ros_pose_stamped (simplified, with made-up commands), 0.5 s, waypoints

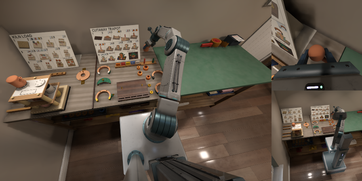R 821 -112 932, 46 32 -83, 57 -82 0, 53. Base. Camera -9 139 1493, 51 -9 -86, -17 -99 0
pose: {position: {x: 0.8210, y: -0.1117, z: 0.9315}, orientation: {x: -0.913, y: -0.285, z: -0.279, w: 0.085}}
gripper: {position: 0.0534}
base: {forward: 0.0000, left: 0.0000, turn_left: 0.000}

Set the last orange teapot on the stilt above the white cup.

pose: {position: {x: 0.7276, y: -0.0448, z: 1.0204}, orientation: {x: -0.909, y: -0.294, z: -0.280, w: 0.089}}
gripper: {position: 0.0445}
